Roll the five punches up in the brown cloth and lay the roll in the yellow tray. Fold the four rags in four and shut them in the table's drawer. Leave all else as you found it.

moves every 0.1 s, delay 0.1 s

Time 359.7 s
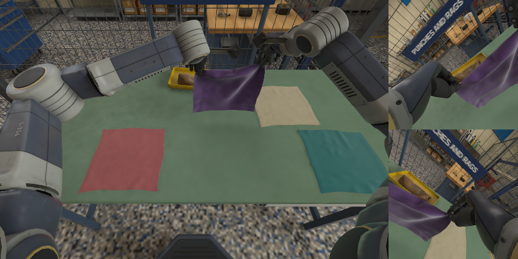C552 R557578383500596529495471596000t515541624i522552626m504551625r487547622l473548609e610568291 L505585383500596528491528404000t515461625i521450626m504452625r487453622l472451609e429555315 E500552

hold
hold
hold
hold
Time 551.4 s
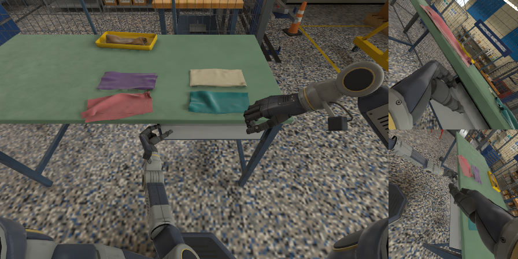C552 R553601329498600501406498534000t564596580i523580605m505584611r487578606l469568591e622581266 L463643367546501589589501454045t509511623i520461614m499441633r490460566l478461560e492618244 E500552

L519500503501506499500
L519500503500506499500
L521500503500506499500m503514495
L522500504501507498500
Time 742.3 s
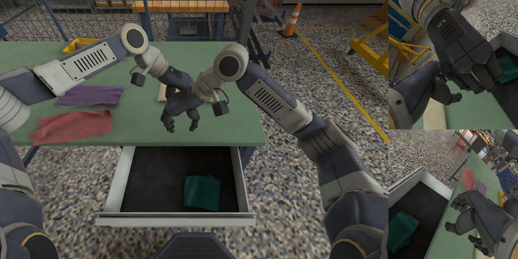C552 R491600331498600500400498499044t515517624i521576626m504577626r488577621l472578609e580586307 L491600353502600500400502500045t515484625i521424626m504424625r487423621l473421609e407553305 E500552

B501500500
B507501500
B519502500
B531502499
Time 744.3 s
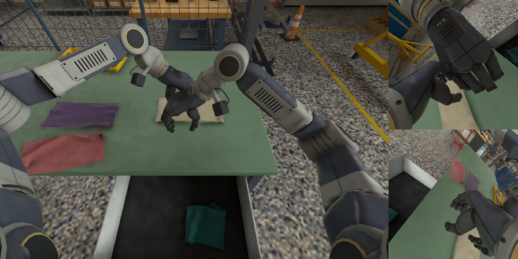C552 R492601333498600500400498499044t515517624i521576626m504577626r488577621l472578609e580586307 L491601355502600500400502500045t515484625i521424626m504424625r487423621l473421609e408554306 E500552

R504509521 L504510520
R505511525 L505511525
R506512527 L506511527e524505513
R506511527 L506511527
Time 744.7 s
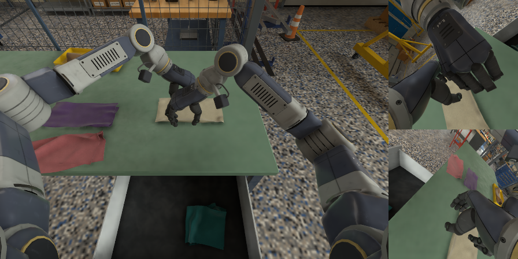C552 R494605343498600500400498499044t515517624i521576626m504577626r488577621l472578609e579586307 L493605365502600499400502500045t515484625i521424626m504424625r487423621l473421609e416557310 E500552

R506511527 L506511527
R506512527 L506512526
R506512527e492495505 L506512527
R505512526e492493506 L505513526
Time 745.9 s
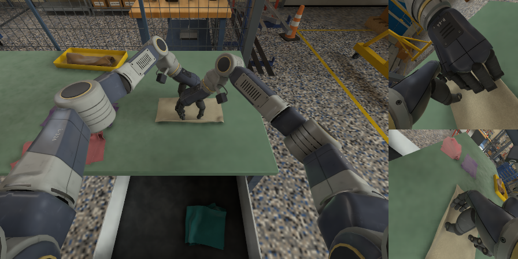C552 R497622362498600500400498499044t515517624i521576626m504577626r488577621l472578609e573588309 L497622385502600500400502500045t515484625i521424626m504424625r487423621l473421609e442565317 E500552

hold
hold
L499498497
hold
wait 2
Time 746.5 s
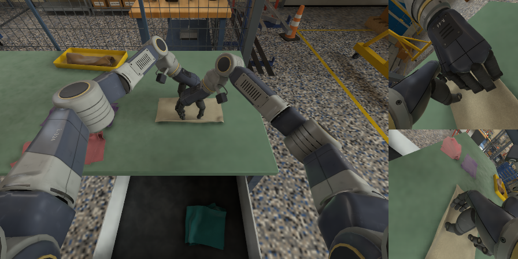C552 R497622363498600500400498499044t515517624i521576626m504577626r488577621l472578609e573588309 L497622384502600500400502500045t515484625i521424626m504424625r487423621l473421609e441565317 E500552

R500501499 L500501498
R500502499 L500502498
R500503499 L500503497
R500503499 L500503498
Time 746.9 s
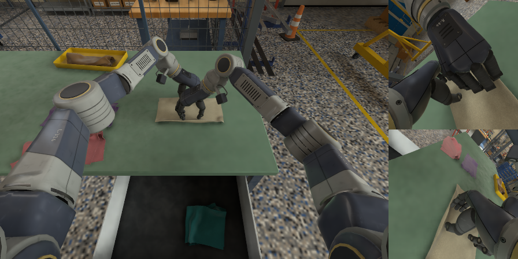C552 R497623363498600500400498499044t515517624i521576626m504577626r488577621l472578609e573588308 L497623384502600500400502500045t515484625i521424626m504424625r487423621l473421609e441566317 E500552

R500503499 L500503498
R500502499
L500501498
hold
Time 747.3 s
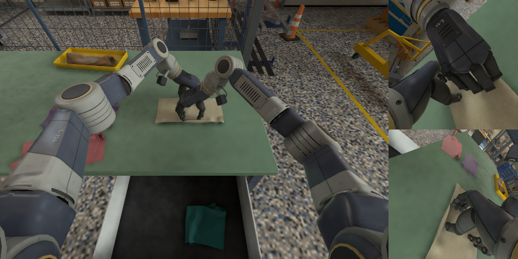C552 R497624363498600500400498499044t515517624i521576626m504577626r488577621l472578609e573589308 L497624384502600500400502500045t515483625i521424626m504424625r487423621l473421609e442566317 E500552

hold
Lt500499499
hold
hold
hold
L500500498
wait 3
Rt500504501i500495500m500494500r500495500l501495500 Lt500496500i500506499m500505500r500505500l500505500
hold
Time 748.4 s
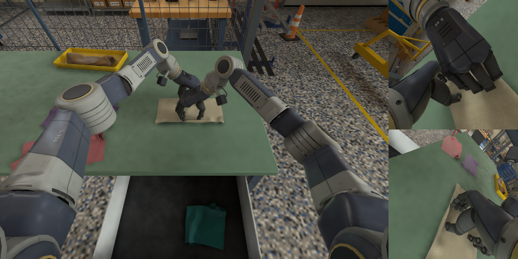C552 R497624363498600500400498499040t515519625i521574626m504574626r488575621l472576609e573589308 L497624384502600500400502500040t515481624i521427625m504426625r487426621l472424609e442567317 E500552

Rt500505500i500495500m500494499l500495500 Lt500496500i500505500m500505500l500505500
Rt500506500i500494500m500494500r500496500l500495500 Lt500497500i500504500m500505500r500504500l500505500
Rt500506500m500494500r500496500l500495500 Lt500497500m500505500r500504500l500505500
Rt500505500i500494500m500495500r500496500l500495500 Lt500497500i500504500m500505500r500504500l500505500
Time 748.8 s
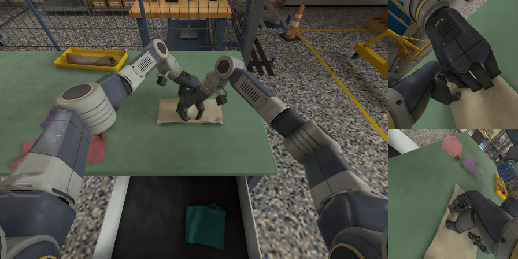C552 R497624363498600500400498499028t515524625i521568626m504567626r488570621l472570609e573589308 L497624384502600500400502500031t515478624i521431625m504432625r487430621l472429609e442567317 E500552

Rt500506500i500494500m500494500r500496500l500495500 Lt500496500i500504500m500505500r500504500l500505500
Rt500506500i500494500m500494500r500496500l500495500 Li500504500m500505500r500504500l500505500
Rt500506500i500494500m500494500r500496500l500495500 Lt500496500i500504500m500505500r500504500l500505500
Rt500507500i500494500m500494500r500496500l500495500 Lt500496500i500504500m500505500r500504500l500505500
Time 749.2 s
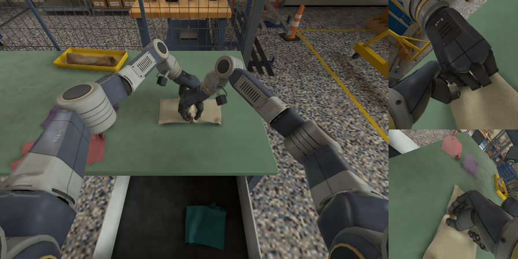C552 R497624363498600500400498499015t515530625i521561626m504559626r488564621l472563609e573589308 L497624384502600500400502500021t515474624i521436625m504439625r487436621l472436609e442567317 E500552

Rt500507499i500493499m500494499r500496500l500495500 Lt500496500i500504500m500505500r500504500l500505500
Rt500507499i500493499m500494499r500496500l500495500 Lt500496500i500504500m500505500r500504500l500505500
Rt500507499i500493499m500494499r500496500l500495500 Lt500496500i500505500m500505500r500504500l500506500
Ri500494500m500495500r500496500l500495500 Lt500496500i500505500m500505500r500504500l500506500
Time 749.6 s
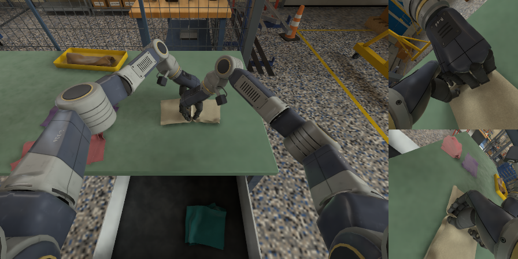C552 R497624363498600500400498499003t514536625i521555626m504552625r488559621l472557609e573589308 L497624384502600500400502500011t516469624i521442625m504445625r487441621l472443609e442567317 E500552

R500500498t501506499i500494499m500495500r500496500l500495500 Lt499496500i500505500m500505500r500504500l501506500
Rt501504500i500493499m500495500r500496500l501495500 Lt499495500i500505500m500505500r500504500l501506500
Rt501506499i499496499m500499499r500491500l501494500 Lt499495500i500505500m500505500r500504500l500505500
Rt502512497i499494498m500497498r500490500 Lt500495500i500506500m500505500r500504500
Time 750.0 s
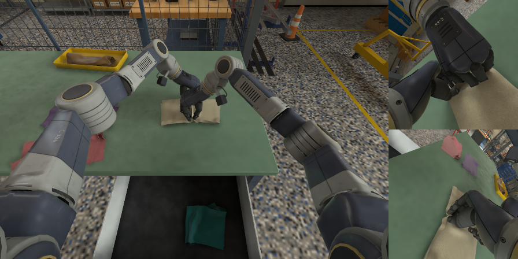C552 R497624363498600500400498499001t514535626i521552626m504551626r488552622l472550609e573589308 L497624384502600500400502500001t515465625i521447626m504451626r487446621l472450610e442567317 E500552

Rt502517495i499492497m501495497 Lt500495500i500506499r500505500
Rt502516495 Lt500494500i500506499r500505500
Lt500493499r500505500
Lt500494499i499503499
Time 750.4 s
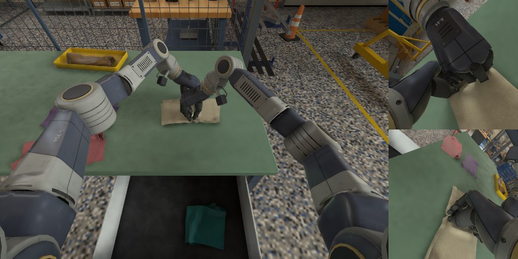C552 R497624363498600500400498499000t514536625i522551626m504552626r488548622l473549609e573589308 L497624384502600500400502500000t515463626i522450626m504452626r487451621l472451609e442567317 E500552

Lt500491497i499505498m500503498
Lt501486495i499508497m501504497
Lt501486495m501504498
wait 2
R500497499 L499496498
R500494499 L499493498
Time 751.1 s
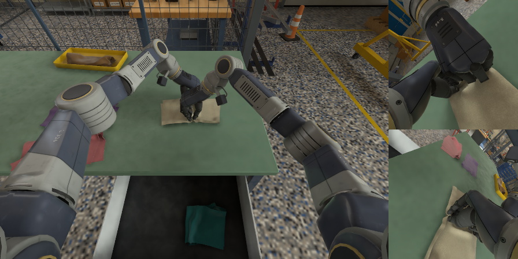C552 R497624363498600500400498499000t514536625i522551626m504552626r488548622l473549609e573588309 L497624384502600500400502500000t515463625i522450625m504453626r487453621l472451609e442566317 E500552

R499491499 L500490498
R499489498 L500488497
R500487498 L500487497
R501488499 L499487498e501491500
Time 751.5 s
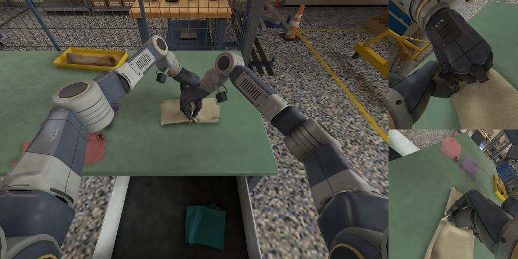C552 R497619363498600500400498499000t514537625i522551626m504551626r488548622l473549609e573587309 L497619384502600500400502500000t515463625i522450625m504453626r487453621l472451609e440564317 E500552

R500488500m500495498 L500488498
R500489499 L500489498
R500490499 L500490497
R500491499 L500491497
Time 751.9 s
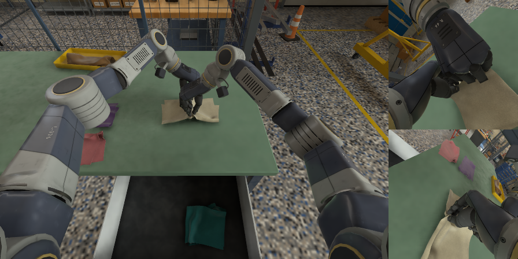C552 R497615363498600500400498499000t514537625i522551626m504551626r488547622l473549609e573585310 L497615384502600500400502500000t515463625i522450625m504453626r487453621l472451609e440562317 E500552

L500495498
R500498499
hold
hold
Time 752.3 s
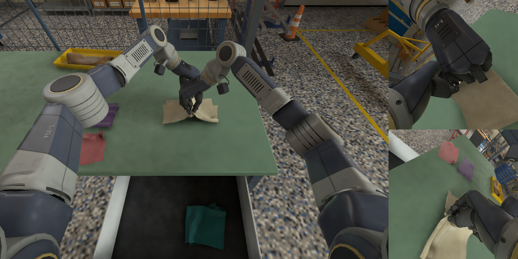C552 R497614363498600500400498499000t514537625i522551626m504551626r488547622l473549609e572584310 L497614384502600500400502500000t515463625i522450625m504453626r487453621l472451609e440561317 E500552

hold
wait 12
R500502498502500500500 L500502498
R500506498505500500500 L500505498
R500508498506500500500e507505496 L500508498
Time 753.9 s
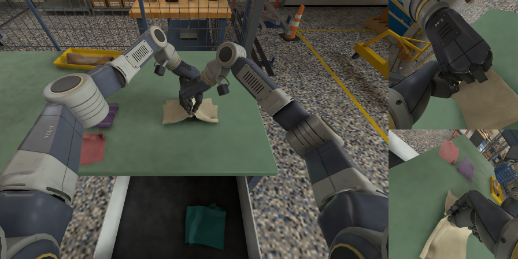C552 R497615363498600503400498499000t514537625i522551626m504551626r488547622l473549609e573586309 L497615384502600500400502500000t515463625i522450625m504453626r487453621l472451609e440562317 E500552

R500509497507500500500 L500510498
R500510497507500500500 L500510499
R500510497507500500500 L500510499
R501510498508500500500 L499510498
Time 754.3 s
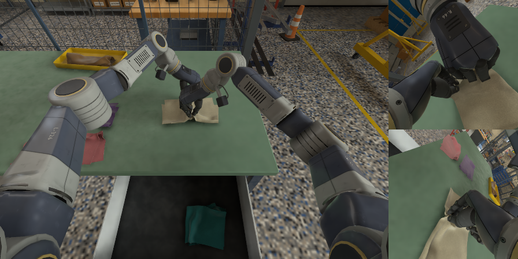C552 R497619363498599514400498499000t514537625i522551626m504551626r488547622l473549609e577589307 L497620384502600500400502500000t515463625i522450625m504453626r487453621l472451609e441564317 E500552

R500509497508500500500 L499510498
R500508497506500500500 L499508498
R500507497505500500500 L500506498
L499504499
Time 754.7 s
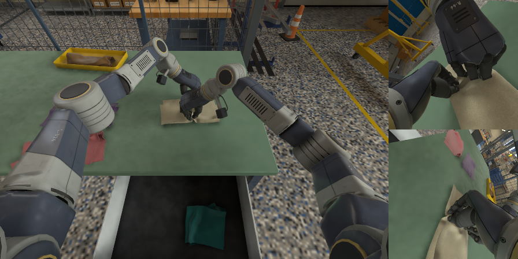C552 R497623362498597524400498499000t514537625i522551626m504551626r488547622l473549609e579593304 L497624384502600500400502500000t515463625i522450625m504453626r487453621l472451609e441566317 E500552

R500501499
hold
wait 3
Lt500494498i499499500m499495500r499492501l498493501
Lt500509499i500485502m499479502r499480502l498482502
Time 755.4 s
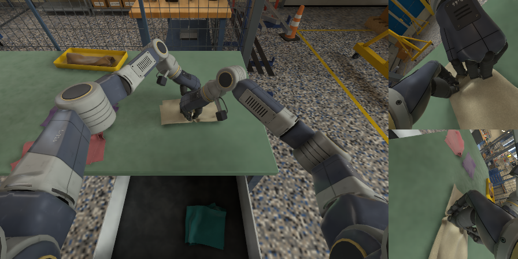C552 R497623363498597524400498499000t514537625i522551626m504551626r488547622l473549609e579593304 L497624384502600500400502500000t515464625i521450625m504450625r487449622l471447610e442566317 E500552

Lt500521499i500477500m500473500r498472500l500474500
Lt500522499i500472499m500480500r501480500l502476499
Lt500514500m501489499r502491499
Lm500493499r502494499
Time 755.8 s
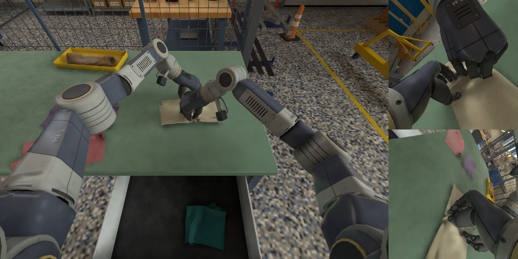C552 R497623362498597524400498499000t514537625i522551626m504551626r488547621l473549609e579593304 L497624384502600500400502500043t515484624i521424625m504426626r487425622l472421610e442566317 E500552

Li500497500l501498499
hold
hold
Li500501500
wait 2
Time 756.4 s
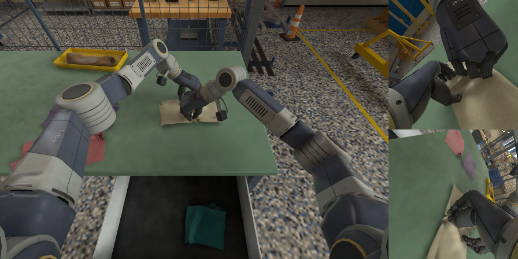C552 R497623362498597524400498499000t514537625i522551626m504551626r488547621l473549609e579593304 L497624384502600500400502500048t515485625i521422625m504422625r488421621l473419609e442566317 E500552

L500495498t500502500i500498500m500498500r500498500l500498500
L499492497
L499492494
L499493490
L499496488e484496498
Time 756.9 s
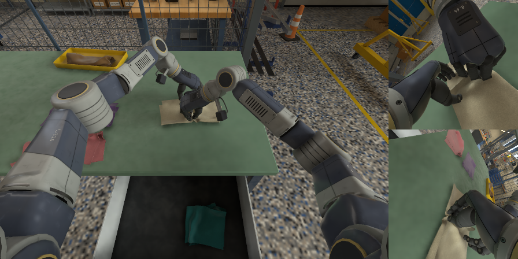C552 R497623362498597524400498499000t514537625i522551626m504551626r488547621l473549609e579593304 L497621382502600500400502500052t515486625i521420625m504420625r488419621l473418609e438565316 E500552

L499499487e484497497
L500503490e491504497
L500506494e498507498
L501505498e503503499
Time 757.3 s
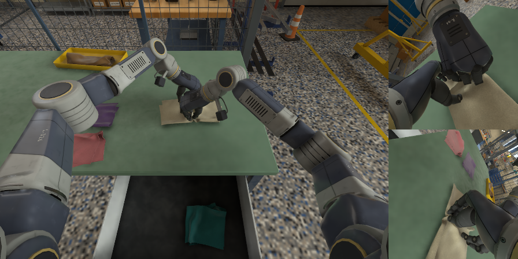C552 R497623362498597524400498499000t514537625i522551626m504551626r488547621l473549609e579593304 L497623379502600500400502500052t515486625i521420625m504420625r488419621l473417609e432566315 E500552

L500502499
hold
hold
L500500498
L500502498
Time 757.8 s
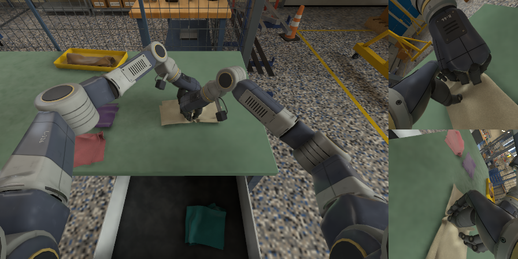C552 R497624362498597524400498499000t514537625i522551626m504551626r488547621l473549609e579593303 L497623379502600500400502500052t515486625i521420625m504420625r488419621l473417609e433566315 E500552

L500503499
L499502499
hold
L500500499
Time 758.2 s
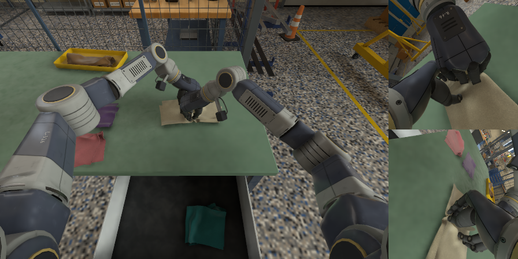C552 R497624362498597524400498499000t514537625i522551626m504551626r488547621l473549609e579593303 L497625379502600500400502500052t515486625i521420625m504420625r488419621l473417609e433567315 E500552

hold
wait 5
L500500499
hold
hold
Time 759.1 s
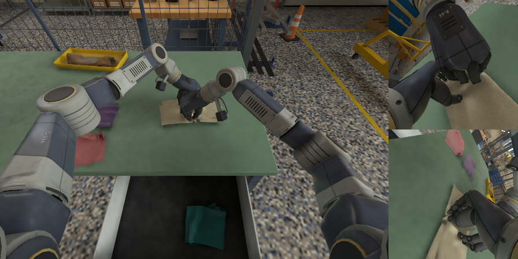C552 R497624363498597524400498499000t514537625i522551626m504551626r488547621l473549609e579593304 L497625379502600500400502500052t515487625i521420625m504420625r488419621l473417609e433567316 E500552

Lt500495500i500504500m500504500r500504500l500505500
Li500505500m500505500r500505500l500506500
Lt500495500i500505500l500506500
Lt500495500i500505500m500505500r500505500l500506500
Li500505500m500505500r500505500l500506500
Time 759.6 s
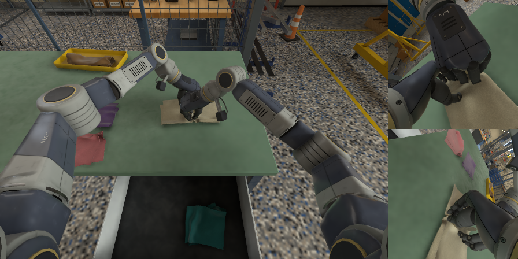C552 R497624363498597524400498499000t514537625i522551626m504551626r488547621l473549609e579593304 L497625379502600500400502500042t515482625i521425625m504425625r488425621l473425609e433567316 E500552

Lt500496500i500505500m500505500l500505500
Lt500495500i500505500m500505500r500504500l500505500
Lt500495500i500505500m500505500r500504500l500505500
Lt500495500i500505500m500505500r500504500l500505500
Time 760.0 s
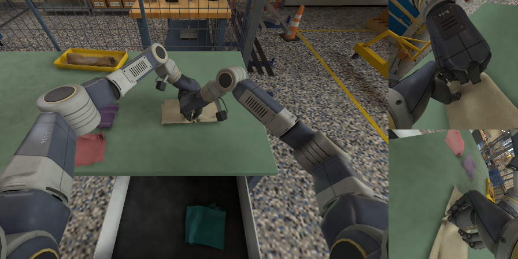C552 R497624363498597524400498499000t514537625i522551626m504551626r488547621l473549609e579593304 L497625379502600500400502500031t515477625i521431625m504432625r488430621l472432609e433567316 E500552

Lt500494500i500505500m500505500r500504500l500505500
Lt500494500i500505500m500505500r500504500l500505500
Lt500494500i500505500m500505500r500504500l500505500
Lt500494500i500505500m500505500r500504500l500505500
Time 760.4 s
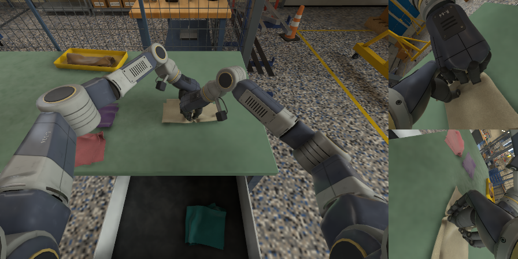C552 R497624363498597524400498499000t514537625i522551626m504551626r488547621l473549609e579593304 L497625379502600500400502500018t515471625i521437626m504438625r488435621l472438609e433567316 E500552

Lt500494500i500506500m500505500r500504500l500505500
Lt500494500i500506500m500505500r500504500l500505500
Lt500494499i500506499m500505500r500504500l500505500
Lt500494499i500506499m500505500r500504500l500505500
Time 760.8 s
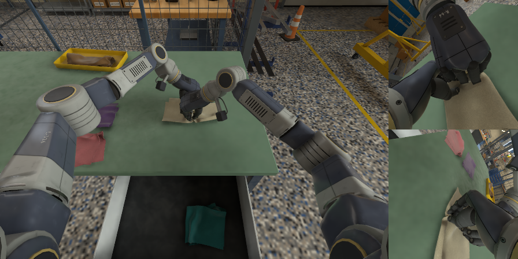C552 R497624363498597524400498499000t514537625i522551626m504551626r488547621l473549609e579593304 L497625379502600500400502500007t515465625i521443626m504443625r488440621l472443609e433567316 E500552

Lt500494500i500506500m500505500r500504500l501505500
Lt500495500m500505500r500504500l501505500
Lt500493500i500507499m500506500r500504500
Lt500498499i500508498m500507499r500505500
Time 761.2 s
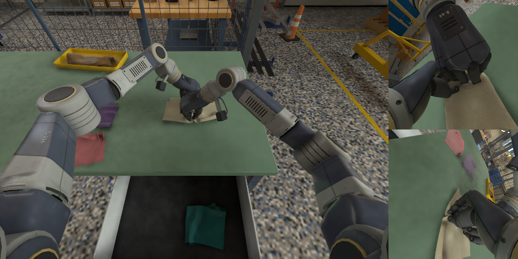C552 R497624363498597524400498499000t514537625i522551626m504551626r488547621l473549609e579593304 L497625379502600500400502500002t515463626i521446627m504447626r488445621l473450609e433567316 E500552

Lt500491497i499506498m500503498r500508500
Lt501485495i499508497m501504497
Lt501481495i499509497m501504498
Lt501482495m501505498
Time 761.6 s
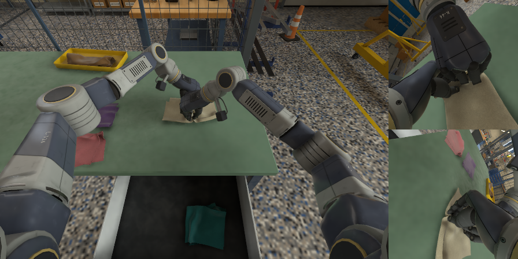C552 R497624363498597524400498499000t514537625i522551626m504551626r488547621l473549609e579593304 L497625379502600500400502500001t515464626i522448626m504448626r488452622l473451609e433567316 E500552

hold
hold
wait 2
R500497499 L500498499
R500494499 L500494499
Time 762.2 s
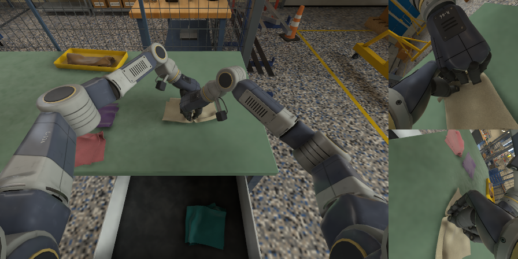C552 R497623363498597524400498499000t514537625i522551626m504551626r488547621l473549609e579593304 L497624379502600500400502500001t515463626i522448626m504448627r488453621l473451609e433567316 E500552

R500491499 L500491498
R500489499 L499488498
R499488498 L499487498
R499488498 L500488498
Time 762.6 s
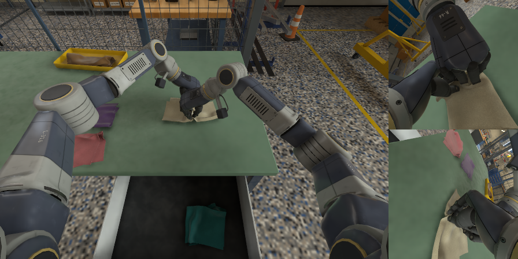C552 R497619362498597524400498499000t514537625i522551626m504551626r488547621l473549609e579591304 L497620379502600500400502500001t515463626i522448626m504448627r488453621l473451609e432565315 E500552

R500489499 L500488499
R500490499 L500488499
R500491499 L500490499
R500492499 L500492498
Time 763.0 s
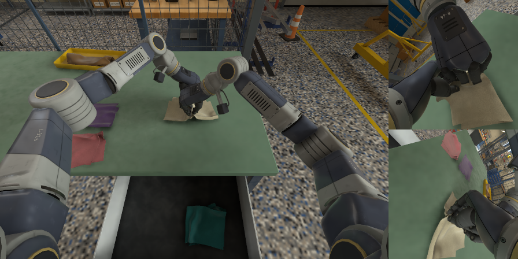C552 R497615362498597524400498499000t514537625i522551626m504551626r488547621l473549609e579590306 L497616379502600500400502500001t515463626i522448626m504448627r488453621l473451609e432563316 E500552

R500495499 L500495498
R500498499 L500497499
L500499499
hold
